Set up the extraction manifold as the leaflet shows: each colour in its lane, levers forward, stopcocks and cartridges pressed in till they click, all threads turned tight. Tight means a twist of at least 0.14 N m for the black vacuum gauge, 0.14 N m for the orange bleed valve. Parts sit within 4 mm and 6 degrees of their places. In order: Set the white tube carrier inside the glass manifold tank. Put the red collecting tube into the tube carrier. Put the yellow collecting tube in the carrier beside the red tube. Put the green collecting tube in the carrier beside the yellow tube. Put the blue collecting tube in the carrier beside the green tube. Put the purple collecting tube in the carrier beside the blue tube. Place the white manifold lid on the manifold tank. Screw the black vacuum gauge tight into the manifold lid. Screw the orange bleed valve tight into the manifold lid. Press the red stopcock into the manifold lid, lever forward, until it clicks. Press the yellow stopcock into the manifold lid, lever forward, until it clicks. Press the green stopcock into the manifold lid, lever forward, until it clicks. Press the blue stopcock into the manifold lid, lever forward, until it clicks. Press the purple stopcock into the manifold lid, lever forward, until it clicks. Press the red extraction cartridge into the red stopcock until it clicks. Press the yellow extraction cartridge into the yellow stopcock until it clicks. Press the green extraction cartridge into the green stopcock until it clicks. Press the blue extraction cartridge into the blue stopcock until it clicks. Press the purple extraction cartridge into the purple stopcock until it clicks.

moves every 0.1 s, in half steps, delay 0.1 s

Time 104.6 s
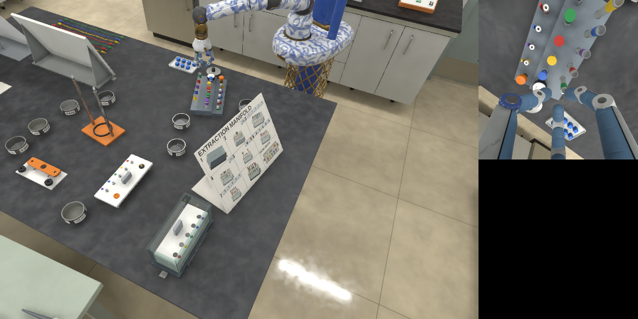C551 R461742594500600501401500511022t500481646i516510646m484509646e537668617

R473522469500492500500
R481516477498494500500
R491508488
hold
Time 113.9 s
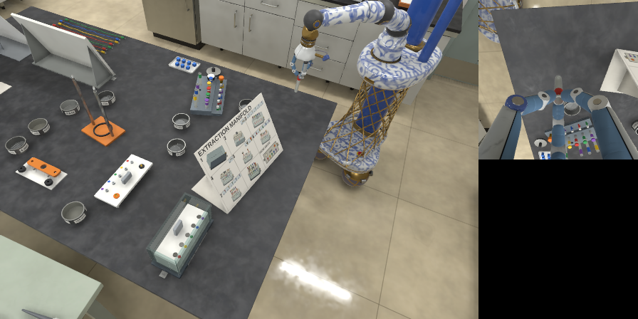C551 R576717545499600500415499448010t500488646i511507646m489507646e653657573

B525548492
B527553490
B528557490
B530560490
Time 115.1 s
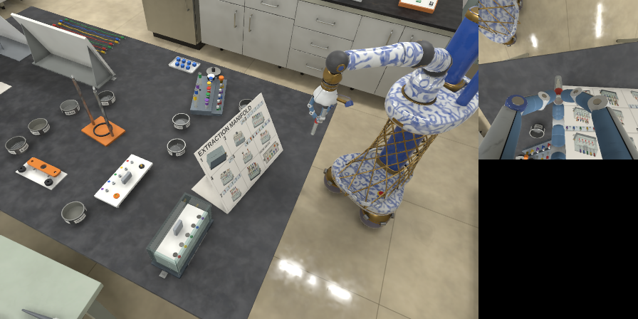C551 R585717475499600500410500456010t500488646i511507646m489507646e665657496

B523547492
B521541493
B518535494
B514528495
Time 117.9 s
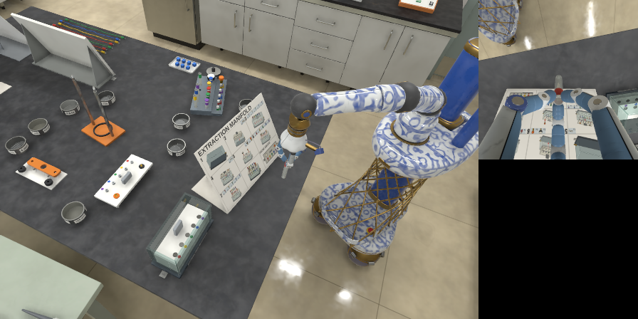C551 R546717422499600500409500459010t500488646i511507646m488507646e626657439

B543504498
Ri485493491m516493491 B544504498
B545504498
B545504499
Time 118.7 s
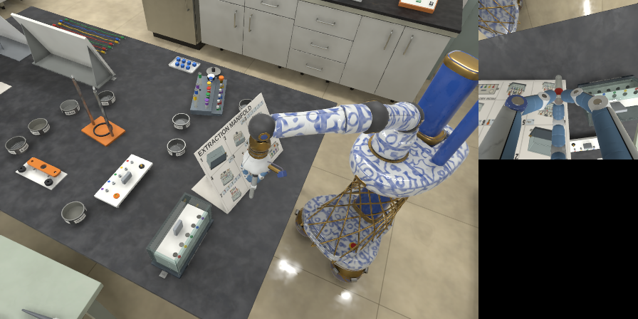C551 R515717399499600500408500460010t500488646i511507646m489507646e595657416

B545504499
B544504498
B544504498
B543504499
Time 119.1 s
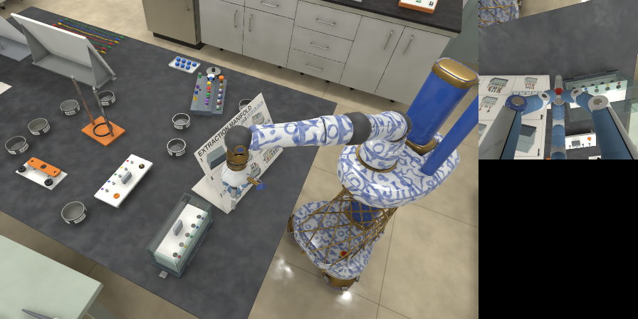C551 R500717388499600500408500461010t500488646i511507646m489507646e580657404

B542504499
B540504498
B539504498
B538504499
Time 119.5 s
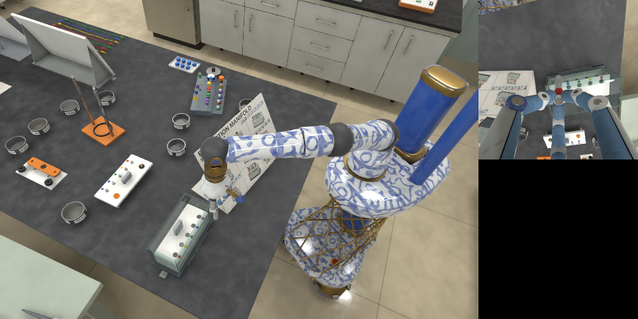C551 R485717378499600500408500461010t500488646i511507646m489507646e566657394

B537504499
B535504499
B533503499
B531503499
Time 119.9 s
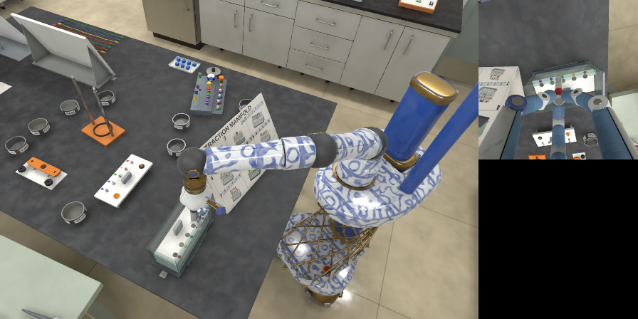C551 R473717369499600500408500461010t500488646i511507646m489507646e553657384

B529503499
B527503499
B525502499
B522502499
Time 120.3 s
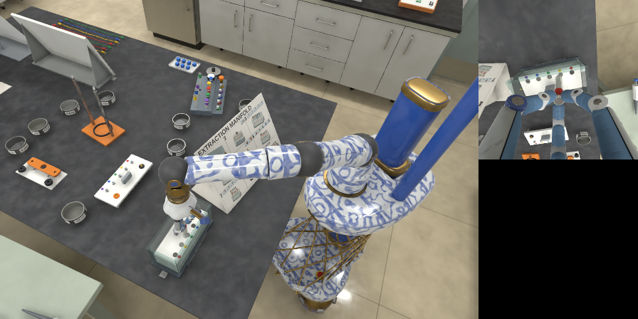C551 R463717362499600500408500462010t500488646i511507646m489507646e544657377

B520502499
B518502499
B516501500
B513501500
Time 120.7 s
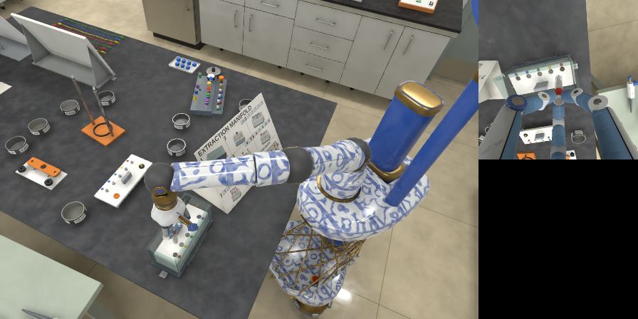C551 R457717358499600500408500462010t500488646i511507646m489507646e537657373

B510501500
B507501499
B505500499
hold
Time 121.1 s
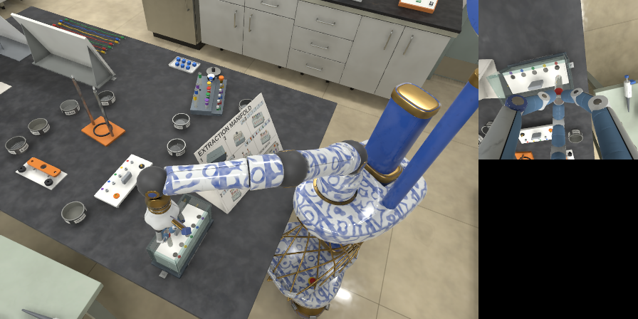C551 R454717356499600500407500462010t500488646i511507646m489507646e535657371

hold
hold
hold
hold
R501500504500482500500
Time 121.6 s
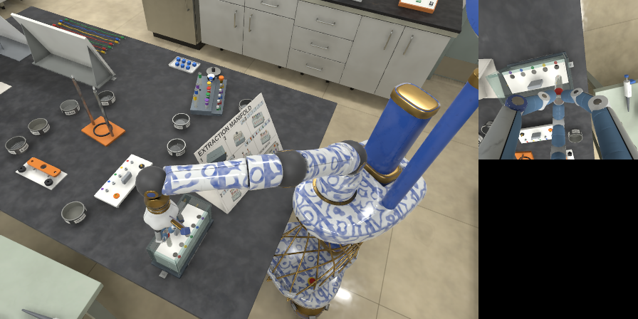C551 R454717356499600500407500462010t500488646i511507646m489507646e534657371

R501504506500464500500
R501522506500458500500
R501542506500460500500
R501558504500474500500
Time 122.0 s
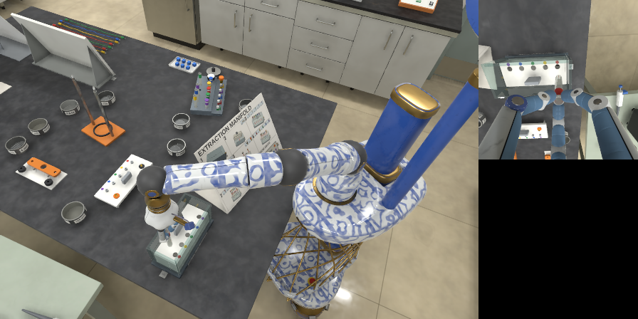C551 R454721357499600500420499441010t500488646i511507646m489507646e535656371

R500566502500488500500
R500558500
R500540498
R502520500
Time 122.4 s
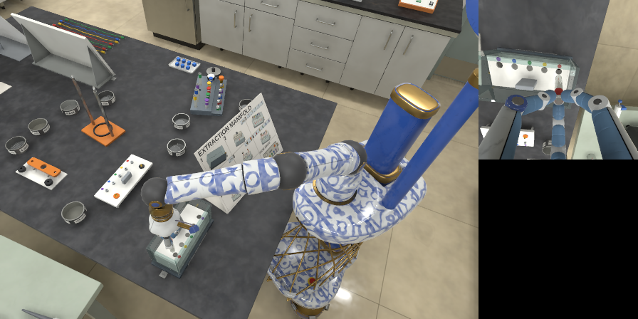C551 R454733358500600500425500434010t500488646i511507646m489507646e534659369

hold
R500500500
hold
Rt499511495i485493492m515492492
R504504499
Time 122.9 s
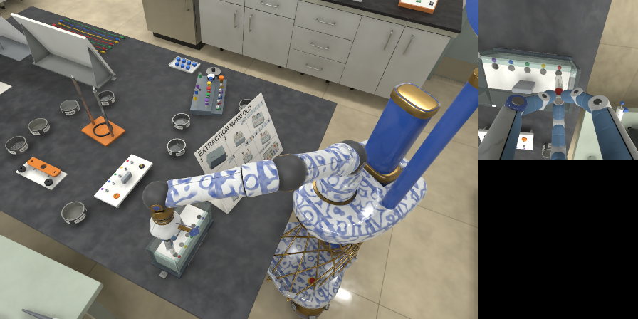C551 R454735357499600500425499434010t500488646i511507646m489507646e534659369

R505510497t499510495i486494492m514493492
R505514497t499509495
R502516498t499509495m513493492
R500524500t499509495i487493492
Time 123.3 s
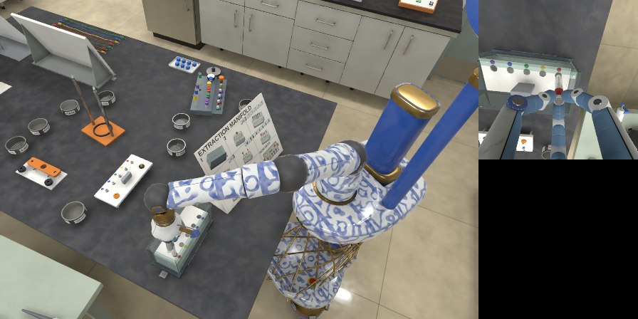C551 R455737357499600500425499434010t500488646i511508646m488507646e535659368

R500534500t499509496i487493493m513493493e498516490
R500538500e498518490
R500540500498500498500e495516497
R500536502493500497500e489512504
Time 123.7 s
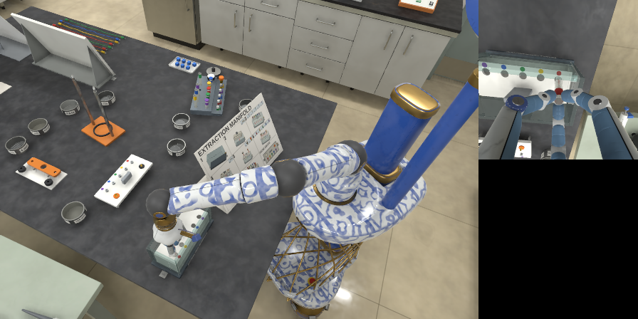C551 R455745357500600500425499434010t500488646i511507646m488507646e534663367

R498528502489500496500e486508511
R498524502487500495500
R498522502489500494500
R500514502493500497500
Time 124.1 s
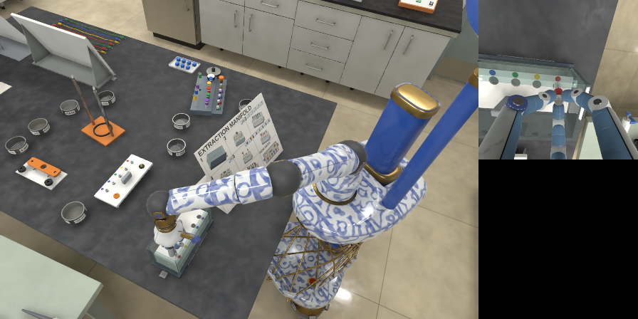C551 R455751357503600492425497434010t500488646i511508646m488507646e530665370

R502506500
hold
Rt499508496i488493493m514494493
Rt499506497i491495495m510495495
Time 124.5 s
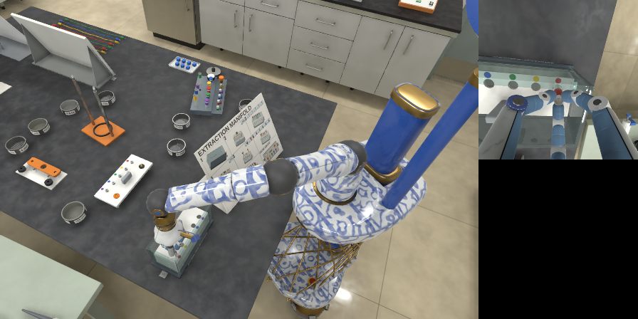C551 R455752358504599490425496434010t500488646i511508646m488507646e530665370

R502500498t500502499i497498499m504498499
R502498498t500499500i501500500m499500500
Rt500499500i501501500m499501500
R502496498t500498500i502501500m499501500
R502488498
R502478498502500500500i503501500m500501499
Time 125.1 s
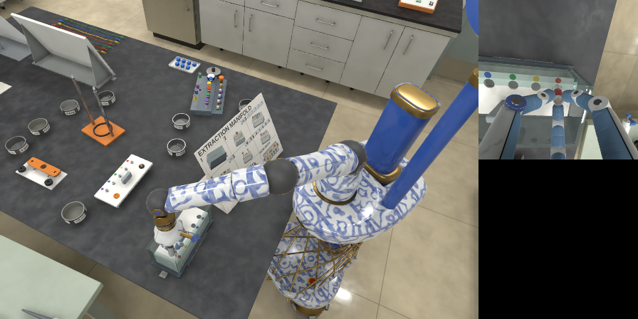C551 R455752357504599490425496434014t500485646i511508646m485508647e530664370

R502464498504500501500i503501500
R500452500509500504500t500498500i503501500m498501500
R500452500513502505500t500497500i503501500
R500460500513504505500t500497500
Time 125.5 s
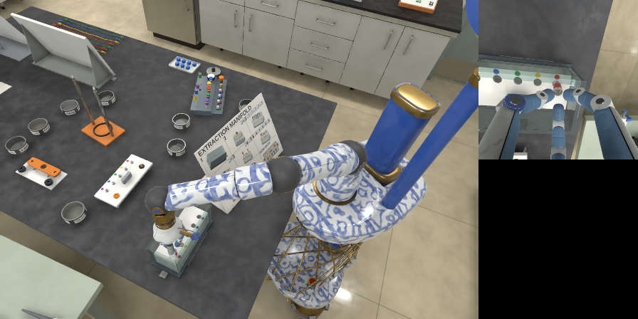C551 R455743357502600495425498434018t500484646i514509646m485509646e533661369

R500478500509504504500
Rt500499500
hold
hold
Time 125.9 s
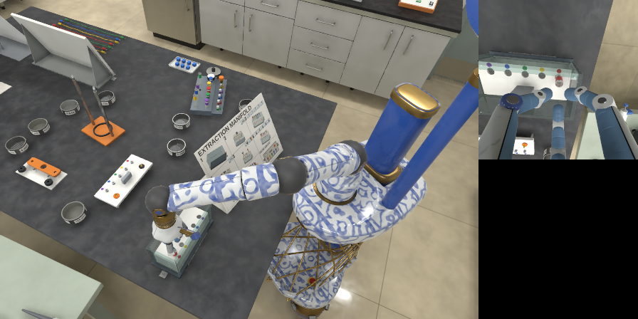C551 R455740357499600500424499436021t500481646i516510646m484509646e535660368

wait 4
R502500500 B499500500
B495499501
B489499501
B483498502
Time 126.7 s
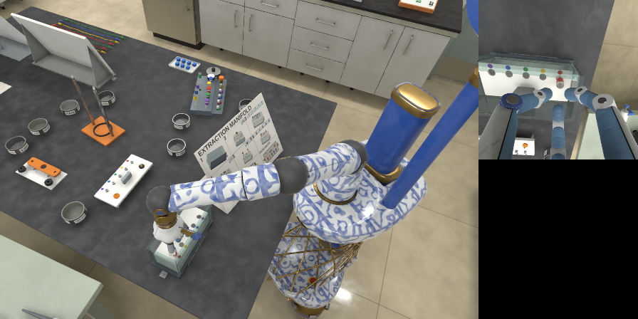C551 R457740358499600500424500435021t500481646i516510646m484509646e537660369

B477497503
B471496504
B465496504
B460495505
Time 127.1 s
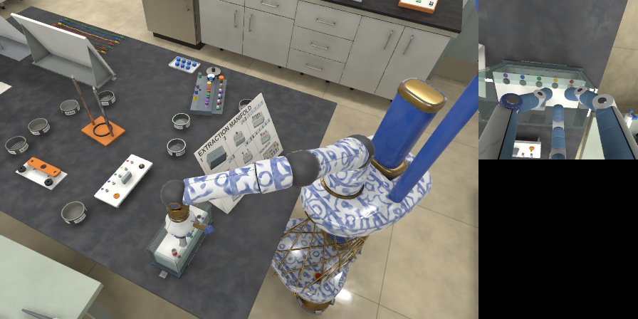C551 R467740364499600500424500435021t500481646i516510646m484509646e547660376

B456494505
B451493506
B446493506
B442493507
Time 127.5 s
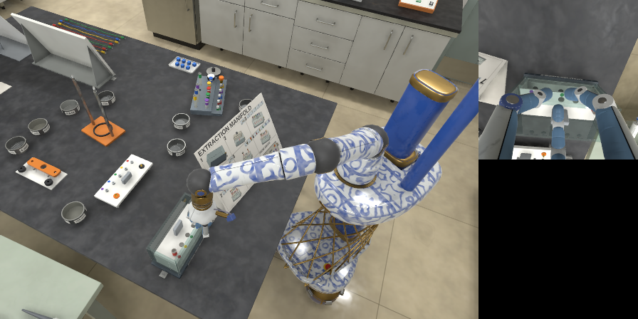C551 R484740375499600500425500433021t500481646i516510646m484509646e564660388

B439492508
B435491508
B432491508
B430491508
